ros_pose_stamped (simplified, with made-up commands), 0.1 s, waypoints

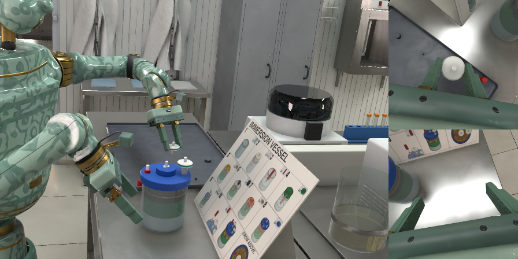R 557 -235 1041, 57 30 -76, 47 -88 0, 110. L 492 227 1008, 44 -29 -85, -56 -83 -1, 38. Base. Camera 900 -1082 1522, -24 92 -31, 96 28 9
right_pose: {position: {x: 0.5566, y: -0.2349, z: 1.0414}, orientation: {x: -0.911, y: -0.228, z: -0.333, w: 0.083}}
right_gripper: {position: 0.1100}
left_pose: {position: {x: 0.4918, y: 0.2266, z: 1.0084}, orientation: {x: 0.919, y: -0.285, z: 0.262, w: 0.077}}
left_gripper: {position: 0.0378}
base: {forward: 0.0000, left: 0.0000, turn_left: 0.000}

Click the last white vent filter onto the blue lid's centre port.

right_pose: {position: {x: 0.5565, y: -0.2351, z: 1.0416}, orientation: {x: -0.909, y: -0.231, z: -0.337, w: 0.084}}
left_pose: {position: {x: 0.5012, y: 0.1912, z: 1.0679}, orientation: {x: 0.930, y: -0.243, z: 0.266, w: 0.066}}
left_gripper: {position: 0.0003}
base: {forward: -0.0002, left: 0.0005, turn_left: 0.000}
